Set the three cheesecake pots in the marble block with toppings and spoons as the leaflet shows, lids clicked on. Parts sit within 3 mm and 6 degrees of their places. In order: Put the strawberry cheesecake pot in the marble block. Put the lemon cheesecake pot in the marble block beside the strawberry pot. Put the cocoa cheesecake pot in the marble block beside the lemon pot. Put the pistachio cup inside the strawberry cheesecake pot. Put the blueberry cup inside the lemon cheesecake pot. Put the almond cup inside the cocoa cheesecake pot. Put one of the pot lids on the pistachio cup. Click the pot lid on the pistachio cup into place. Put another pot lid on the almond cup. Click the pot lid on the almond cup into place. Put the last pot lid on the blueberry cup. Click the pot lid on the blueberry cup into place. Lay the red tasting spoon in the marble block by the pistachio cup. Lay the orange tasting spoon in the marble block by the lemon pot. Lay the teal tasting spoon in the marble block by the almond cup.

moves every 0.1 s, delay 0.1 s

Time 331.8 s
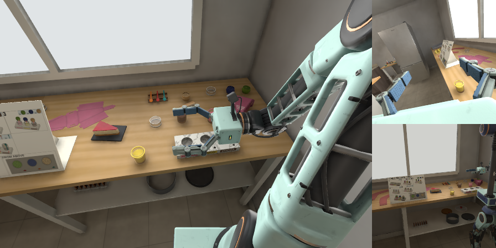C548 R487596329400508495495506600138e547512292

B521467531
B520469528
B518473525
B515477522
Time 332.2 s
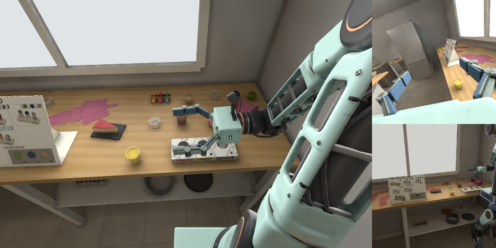C548 R487596329400508495495506600138e548512294

B512481517
B509486512
B505492507
hold
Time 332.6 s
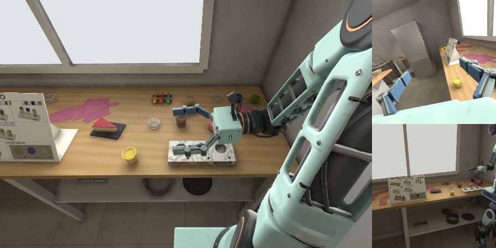C548 R487596329400507495495506600138e548512293

hold
hold
hold
R503503504503498497460
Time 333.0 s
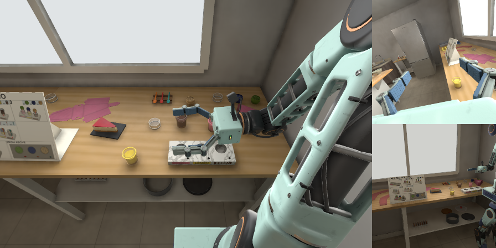C548 R487596329400508495495506600138e548512294

R507507509507495494460
R510510513509493491460
R511511515511492489460
R511512516512491488469
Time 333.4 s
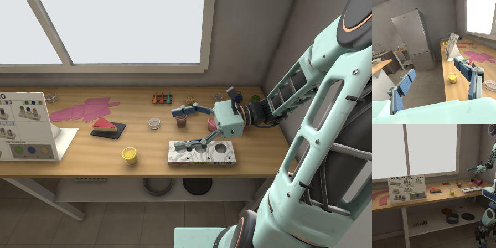C548 R490599333402518488488496599108e548513294

R512513516512491488500
R512513516512491489500
R513513517512491488500
R513512517512491488500
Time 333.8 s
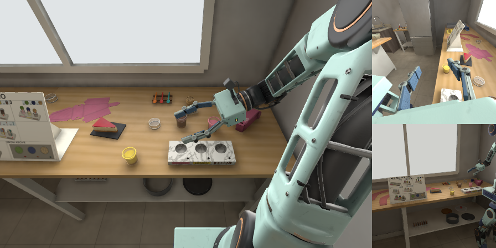C548 R496605340410538480472482594084e547513296

R512512516513491488500
R512513516513491489500
R512512516512491489500
R513513517512491488500
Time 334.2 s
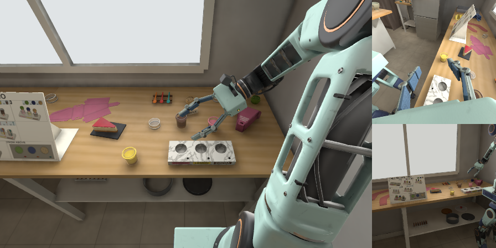C548 R501609347419554477457473586084e545513297

R513512517512492488500
R513512517513491488500
R513513517513491488500
R512513517513491488500
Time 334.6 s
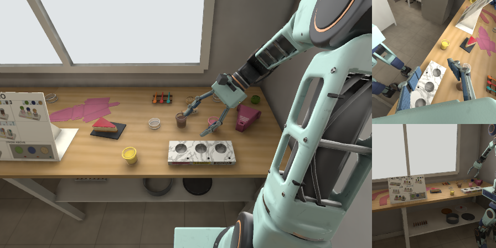C548 R506615354433571478441467574084e543514298

R513512517512492488500
R513512518512491488500
R513512517513491488500
R513512517513491488500
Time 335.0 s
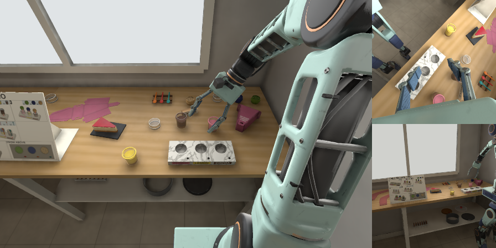C548 R512620361450585484426467558084e540513298

R513512517512491488500
R513512518512491488500
R513512518513491488500
R513512517513491488500
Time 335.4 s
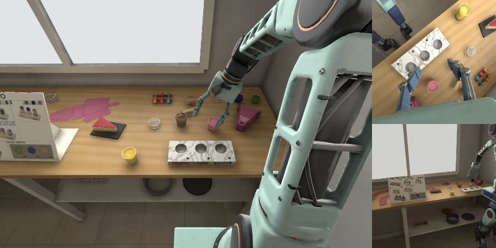C548 R518626370469595497412473539084e538513298

R513513517513491488500
R512512517513491488500
R513512517512491488500
R513512517512491488500
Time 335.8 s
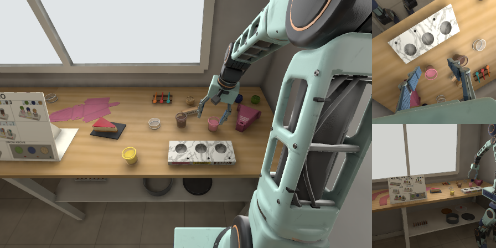C548 R524631378486598512404484522084e535512297

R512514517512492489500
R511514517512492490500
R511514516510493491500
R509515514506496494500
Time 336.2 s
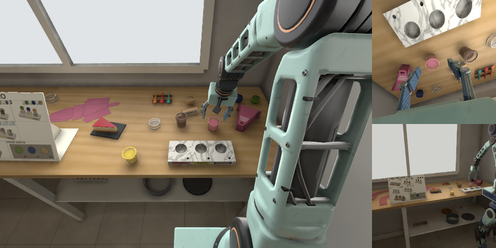C548 R529637385499596528400497507084e532513298

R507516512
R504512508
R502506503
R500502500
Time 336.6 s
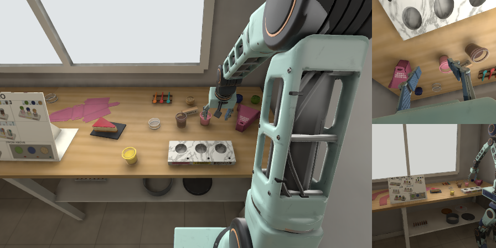C548 R531643389502595531400500505084e532515303

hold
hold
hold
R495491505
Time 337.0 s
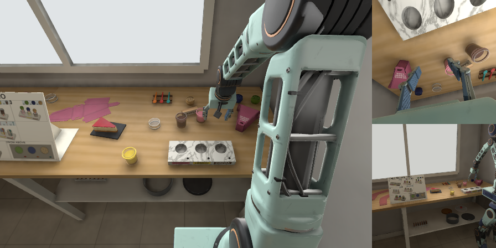C548 R531643389502595531400500505084e532516304

R488483512
R479487522
R475498528
R480509524
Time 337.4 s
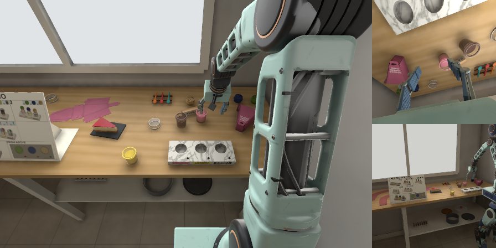C548 R525638396502595531400500505084e529516305

R489514515
R497511507
R500506503
hold
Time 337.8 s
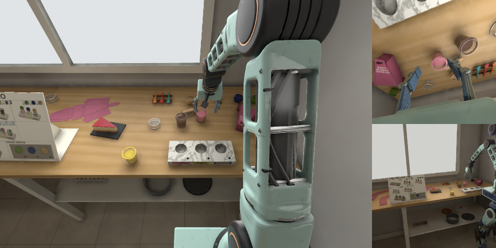C548 R521643402502595531400500505084e526521312

R500501500
hold
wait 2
R496505506500500500491
R492512513
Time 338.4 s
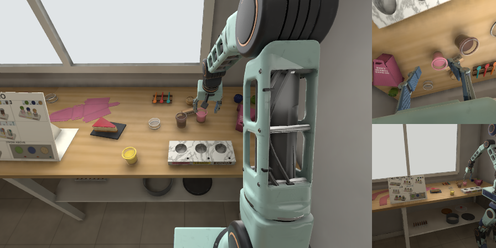C548 R521644402502595531400500505084e526521312

R490520517
R492524517500500500490
R495522512
R498516507
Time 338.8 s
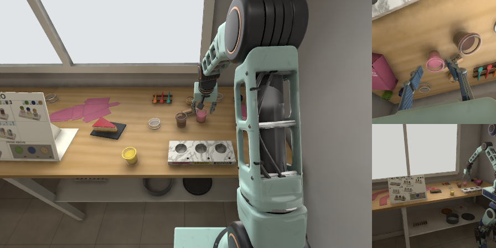C548 R517651408502595531400500505069e524528320

R500508503
hold
hold
R500500499500500500485
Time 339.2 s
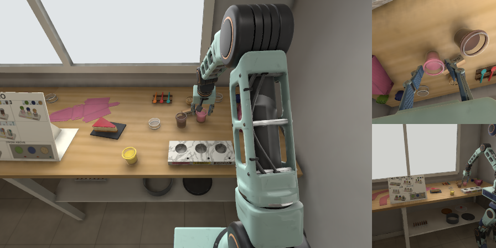C548 R517656410502595531400500505068e523531323

hold
R500500500
hold
hold
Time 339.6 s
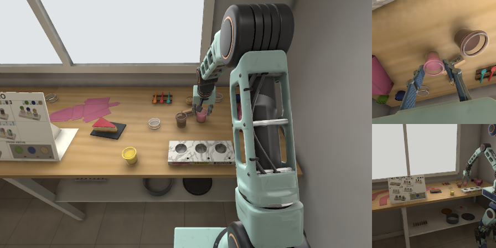C548 R517656410502595531400500505058e523531323

R500500500500500500493
R500500500500500500504
hold
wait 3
R500486500
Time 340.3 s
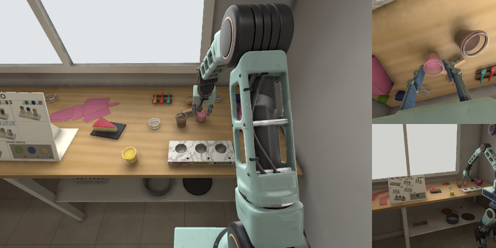C548 R517656410502595531400500505057e523531323

R500472500
R500458499500496500500
R498453497500492500500
R493455487500489500500
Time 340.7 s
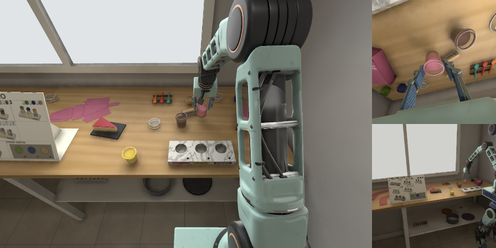C548 R517642410501595531400500501057e525526318

R487462474500487500500
R482473462500486500500
R479483456499486500500
R477493453499486500500
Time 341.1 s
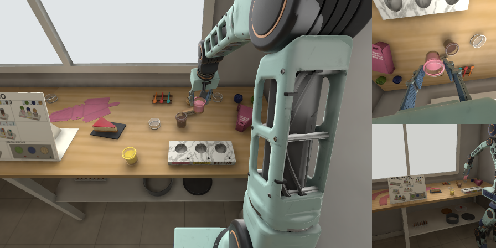C548 R511628398495595531402500482057e528516304

R477498452499487500500
R478501452499487500500
R477504451499486500500
R477510453499486501500
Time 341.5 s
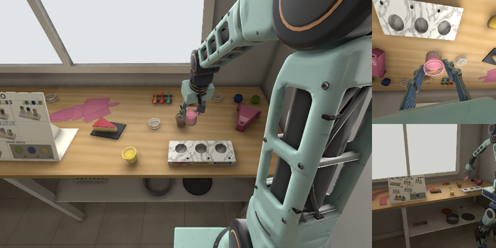C548 R501627377489595529407501462057e528509290

R479516457499487501500
R484525466499488500500
R489531476499490500500
R494530488
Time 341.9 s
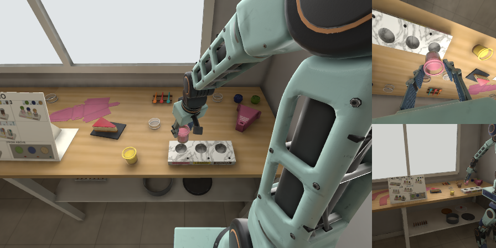C548 R493636360484595526416500446057e528507284

R498523496
R500513500500500500500
R500507500
hold
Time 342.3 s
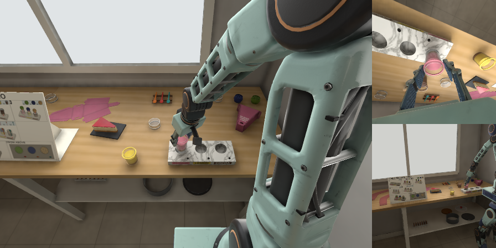C548 R492644358482595525418500443057e527509290

hold
hold
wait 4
R500503502
R499505503
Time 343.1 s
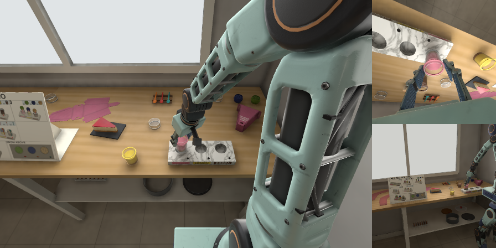C548 R492645358482595525417500444057e527509291

R499506503
R499506502
R499509501
R500511500
